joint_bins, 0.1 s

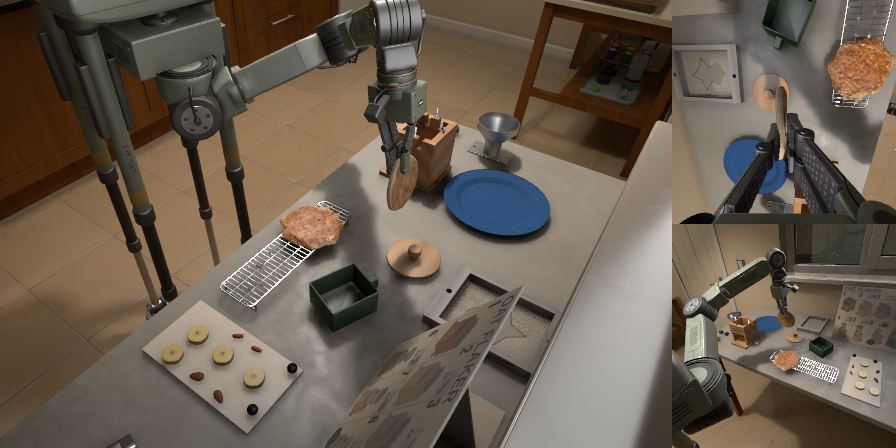R joints -67 108 64 93 75 107 45, 708 140 199, 14 3 -99, -97 -21 -15, 6. Torso joints 591. Base. Camera 1163 -442 711, -54 51 -67, 68 73 1

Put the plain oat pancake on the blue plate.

128 128 128 128 128 128 128 17 128 144 127 129
